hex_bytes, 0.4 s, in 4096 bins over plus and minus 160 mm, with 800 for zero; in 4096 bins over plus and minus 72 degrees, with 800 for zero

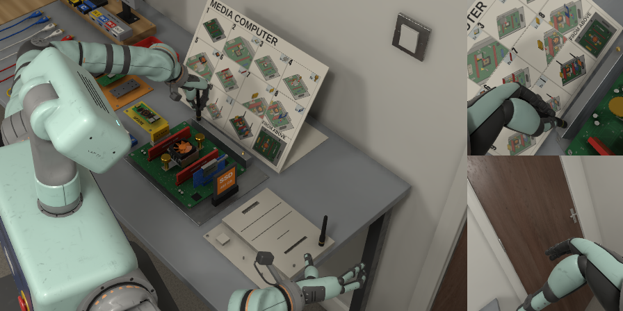R 194 1049 741, 34 34 87, 94 -11 -33, 81, tips 13 -10 103, 18 89 104, 3 90 105. L -82 1223 1357, -1 100 -1, -84 -2 -54, 0, tips 14 -34 104, 19 -46 106, 3 -46 105. Base. Camera 1306, 1 72 69, 100 -1 0

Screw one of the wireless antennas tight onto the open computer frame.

7FD8058008008008000008008008008008008008008008007DC7F77F18017F2C97FFF800800800800800800800800800800800800
